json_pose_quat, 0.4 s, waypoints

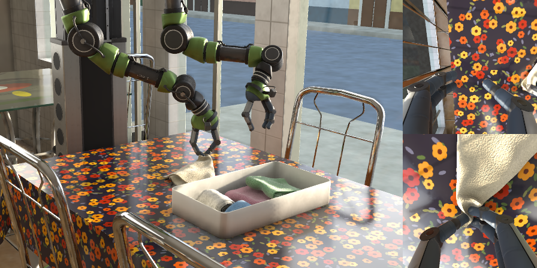R 336 201 811, -1 0 -100, -38 -93 0, 0, tips 0 -10 143, 12 5 144, -12 6 146. L 378 400 892, 14 0 -99, -4 -100 0, 46, tips 0 32 145, 12 -31 147, -12 -31 147. Base. Camera 1882 -880 1391, -79 55 -26, 57 82 2
{"right": {"position": [0.336, 0.201, 0.811], "rotation": [0.001, 0.982, -0.191, -0.003], "gripper": 0.000, "thumb": [0.000, -0.010, 0.143], "index": [0.012, 0.005, 0.144], "middle": [-0.012, 0.006, 0.146]}, "left": {"position": [0.378, 0.400, 0.892], "rotation": [0.001, -0.997, 0.020, -0.069], "gripper": 0.046, "thumb": [0.000, 0.032, 0.145], "index": [0.012, -0.031, 0.147], "middle": [-0.012, -0.031, 0.147]}, "base": [0.000, 0.000, 0.000]}

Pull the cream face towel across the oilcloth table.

{"right": {"position": [0.335, 0.203, 0.808], "gripper": 0.051, "thumb": [0.000, -0.034, 0.145], "index": [0.012, 0.033, 0.146], "middle": [-0.012, 0.033, 0.146]}, "left": {"position": [0.378, 0.401, 0.892]}}
